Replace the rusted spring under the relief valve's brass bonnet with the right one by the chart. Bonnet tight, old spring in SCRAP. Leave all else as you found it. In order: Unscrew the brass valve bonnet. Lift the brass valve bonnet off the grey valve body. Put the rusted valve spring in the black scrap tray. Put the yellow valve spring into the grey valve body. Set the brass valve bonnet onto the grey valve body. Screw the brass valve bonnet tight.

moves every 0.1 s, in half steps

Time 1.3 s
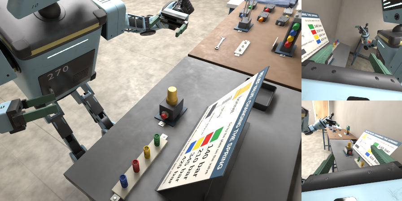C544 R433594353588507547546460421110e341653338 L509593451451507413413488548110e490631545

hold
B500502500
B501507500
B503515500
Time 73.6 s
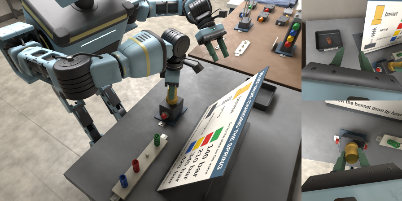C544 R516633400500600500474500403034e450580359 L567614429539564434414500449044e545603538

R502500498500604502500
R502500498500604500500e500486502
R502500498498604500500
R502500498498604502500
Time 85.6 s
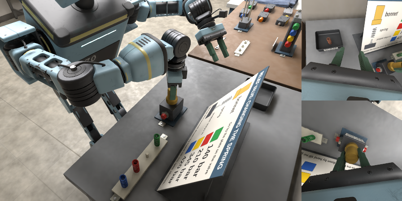C544 R516633400500600500500500600035e451586359 L567614429539564434414500449044e546603538

R500500500500544500490
R500500500500582500500
R500500500498600500500
R500500500498602502500
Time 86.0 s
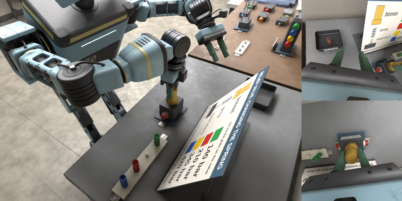C544 R516633400500600500556500583035e450586359 L567614429539564434414500449044e545603538

R500500500498604502500
R500500500498604502500
R500500500498604502500
R500500500498604502500e500488502
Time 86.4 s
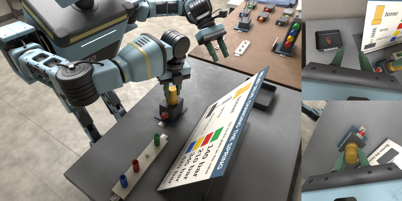C544 R516633400501600501598499520035e450585358 L567614429539564434414500449044e545603538

R500500500497604504500
R500500500497604504500
R500500500499604504500
R500500500499604504500
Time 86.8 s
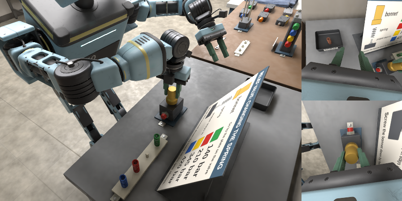C544 R516633400501600500584499446035e450583358 L567614429539564434414500449044e545603538

R500500500499604504500
R500500500499604504500
R500500500501604504500
R500500500502604502500
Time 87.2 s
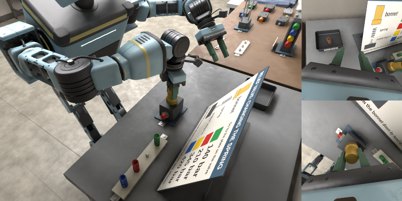C544 R516634400501600500522499403035e450582359 L567614429539564434414500449044e545603538

R500500500502604502500e500486502
R500500500502604502500
R502500498500604502500
R502500498500604502500
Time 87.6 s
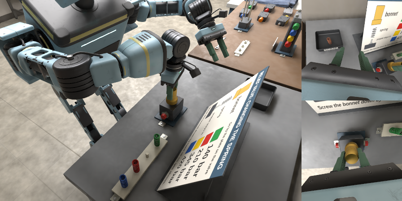C544 R516634400500600500448500415035e450579359 L567614429539564434414500449044e545603538

R502500498500604500500
R500500498500604502500
R500500498500604502500
R500500498498604502500
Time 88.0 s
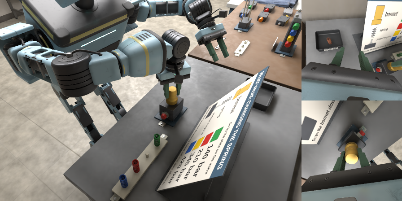C544 R516634400501600500403501475035e449578359 L567614429539564434414500449044e545603538

R500500498498604502500
R500500498498598502500
R500500498500562502500
hold
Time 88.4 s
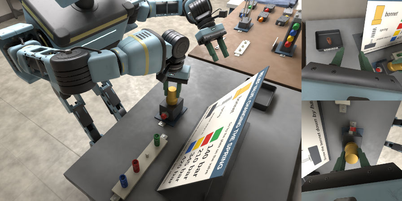C544 R516634400501600500405501531035e449576359 L567614429539564434414500449044e545603538

R500498498500504502500
hold
hold
R500498498500498502511
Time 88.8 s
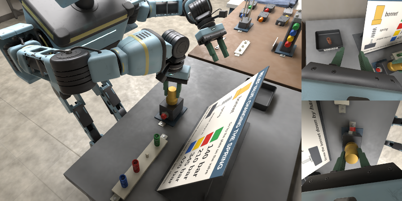C544 R516634400501600500405501532035e449576359 L567614429539564434414500449044e545603538

hold
hold
R500500500
R500502500500492502500
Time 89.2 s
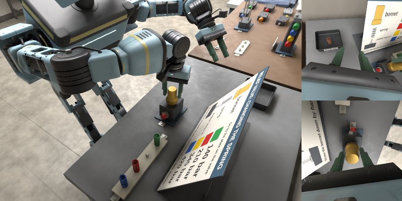C544 R516634400500600500405500531046e449576360 L567614429539564434414500449044e545603538

R500502500500458500500
R500500500500418500500
R498500500500400500500
R500500502502396500500
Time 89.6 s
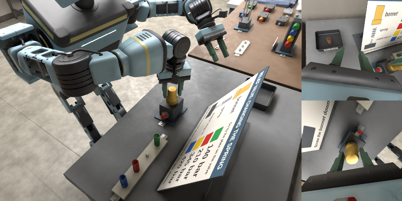C544 R516634400500600500404500472046e450578359 L567614429539564434414500449044e545603538

R500500500502396498500
R500500500500396498500
R500502500500396498500e502504500
R500500500500396500500
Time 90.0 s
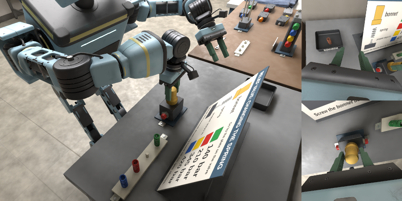C544 R516634400500600500451500413046e450580359 L567614429539564434414500449044e545603538

R500500500502396500500
R500500500502398500500
R500500500502398498500
R500500502502396498500
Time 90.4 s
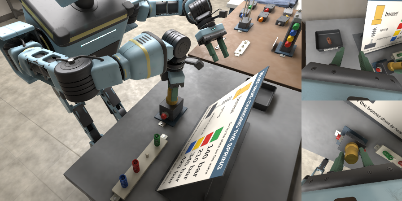C544 R516634400500600501526501403046e450582359 L567614429539564434414500449044e545603538

R500500500500396498500
R500500500500396498500
R500500500500396500500
R500500500502396500500
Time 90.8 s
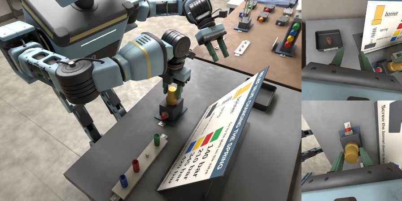C544 R516633400500600500586500449046e450583359 L567614429539564434414500449044e545603538

R500500500502396500500
R500502500500396498500
R500500500500396498500e500496500
R500500500502398500500
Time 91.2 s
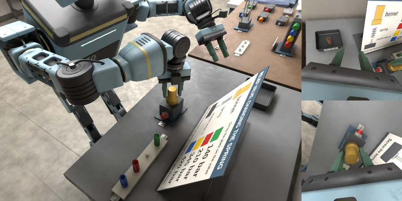C544 R516634400500600500597500524046e450584359 L567614429539564434414500449044e545603538

R500500500502398500500
R500500500502396500500
R500500500500396498500
R500500500500396498500
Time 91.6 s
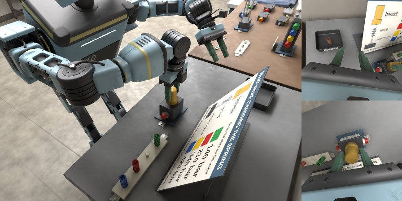C544 R516634400500600500553500585046e450585359 L567614429539564434414500449044e545603538

R500500500502396500500
R500500500502404500500
R500500500500440500500
R500500500500478500500
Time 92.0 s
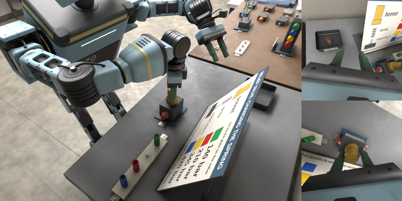C544 R516634400500600500500500600046e451586359 L567614429539564434414500449044e545603538

R500500500500496500500
hold
R500500500500500500460
R500500500500500500460
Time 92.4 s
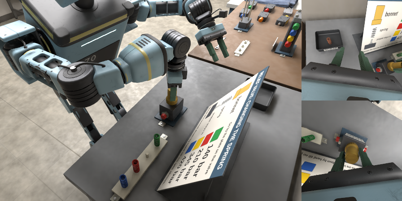C544 R516634400500600500499500600035e451586359 L567614429539564434414500449044e545603538

R500500500500502500460
R500500500500502500490
R500500500500508500490
R500500500498542500490
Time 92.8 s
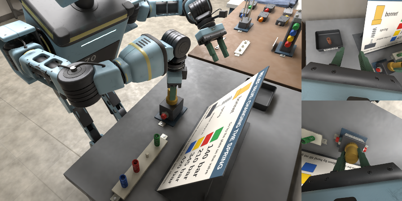C544 R516634400500600500505500600034e451586359 L567614429539564434414500449044e545603538

R500500500498580500500
R500500500498600502500
R500500500498604502500
R500500500498604502500
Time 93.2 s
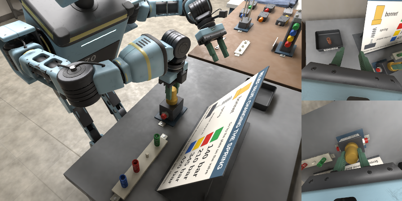C544 R516634400500600501571500571034e451586359 L567614429539564434414500449044e545603538

R500500500498602502500e498490500
R500500500498602502500
R500500500498604502500
R500500500497604504500
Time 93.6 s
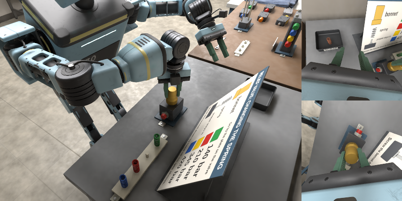C544 R516634400501600501600499502034e450585358 L567614429539564434414500449044e545603538

R500500500497604504500
R500500500497604504500
R500500500499602504500
R500500500499604504500
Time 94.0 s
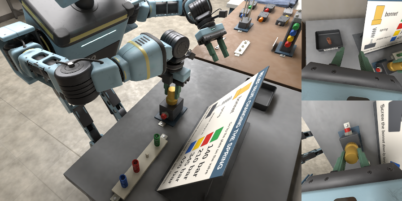C544 R516634400501600500573499432034e450583358 L567614429539564434414500449044e545603538

R500500500499604504500
R500500500500602502500e503488505
R502500500502604502500
R502500500502604502500
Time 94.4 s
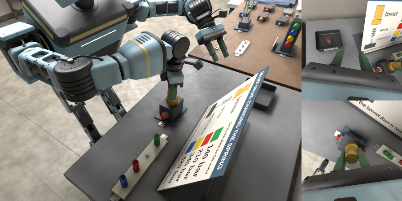C544 R516634400501600500505500400034e450581359 L567614429539564434414500449044e545603538

R502500498500604502500
R502500498500604502500
R502500498500604500500
R502500498500602500500
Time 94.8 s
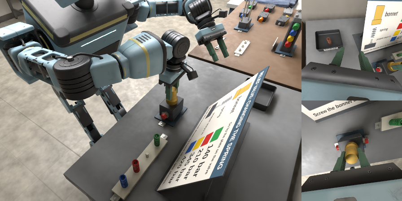C544 R516634400500600500434500425034e450580359 L567614429539564434414500449044e545603538

R502500498500602502500
R502500498498594502500
R502500498498584502500
R501500496498574502500
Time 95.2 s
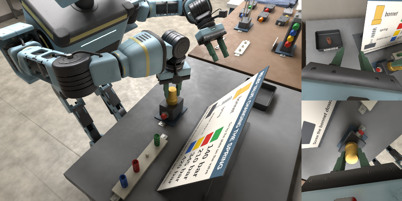C544 R516634400501600500402501481034e450579359 L567614429539564434414500449044e545603538

R500498498500566502500e498486502
R500498498500556502500
R500498498498548502500
R500498498498542502500
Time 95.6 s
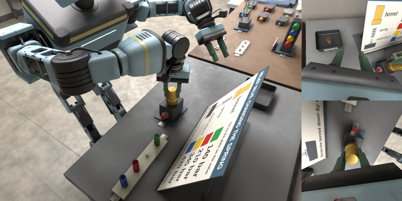C544 R516634400501600500402501519035e449577359 L567614429539564434414500449044e545603538

R502498500500536502500
R502500500502522502500
hold
hold
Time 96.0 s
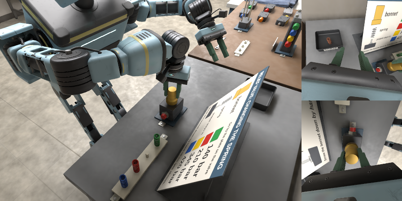C544 R516634400501600500405501531034e449576359 L567614429539564434414500449044e545603538

R500500500500500502535
hold
hold
R500500500
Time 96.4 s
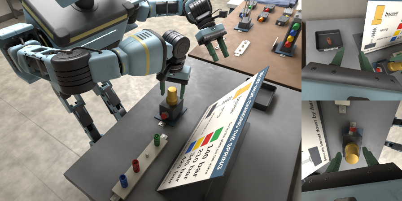C544 R516634400500600500405500531069e449576360 L567614429539564434414500449044e545603538

hold
R500500500
R500498500
R500486500
R500470500
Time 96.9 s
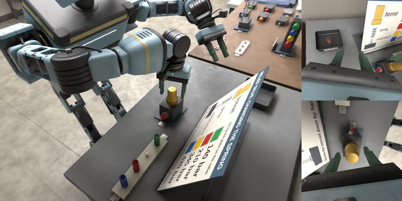C544 R516632400500600500405500531069e449576360 L567614429539564434414500449044e545603538

R500446500499500496500
R498430498498500491500
R489426486497502485500
R479432471494502478500
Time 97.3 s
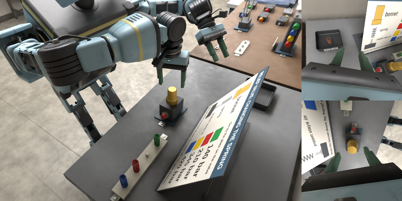C544 R514618398509600498406509532069e446568358 L567614430539564434414500449044e545603538

R462448456493502474500
R449464447493502472500
R440476439493504474500
R442482442494502476500
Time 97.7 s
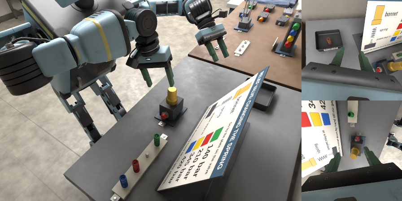C544 R503610386529595492410530533069e428563345 L567614429539564434414500450044e545603538

R454486454496502481500
R469490470496502487500
R485496485
hold
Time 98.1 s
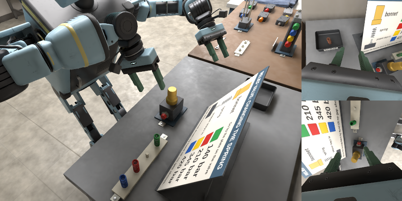C544 R498608380537592490413538533069e416563339 L567614429539564434414500449044e545603538

hold
hold
hold
hold
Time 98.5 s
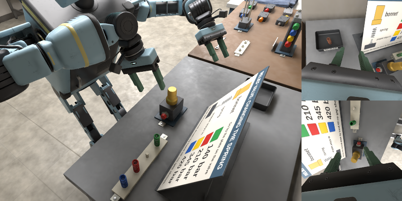C544 R498608380536593490413538533069e416563339 L567614429539564434414500449044e545603538

hold
hold
hold
hold
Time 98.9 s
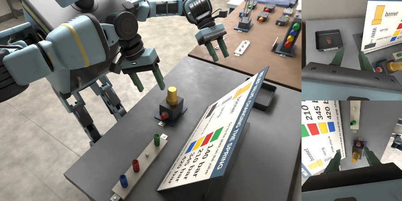C544 R498608380536593490413537533069e416563339 L567614429539564434414500449044e545603538

done
